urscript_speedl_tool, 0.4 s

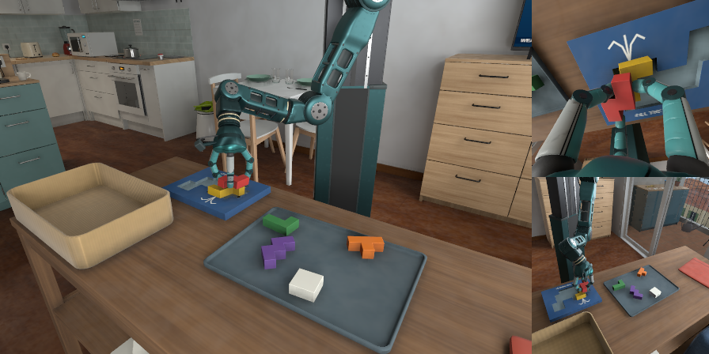R -112 407 871, -5 100 -3, -13 2 99, 48, tips 0 -14 155, 24 14 151, -48 28 152. Base. Camera 475, -1 42 91, 100 2 0

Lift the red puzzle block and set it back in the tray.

speedl(in_tool([-0.054, -0.069, -0.047, 0.10, 0.24, 0.04]), a=5)
rq_move(196)
set_thumb([0.000, -0.020, 0.008])
set_index([0.018, 0.010, 0.016])
set_middle([-0.015, 0.007, 0.003])
set_base([0.000, 0.000, 0.000])
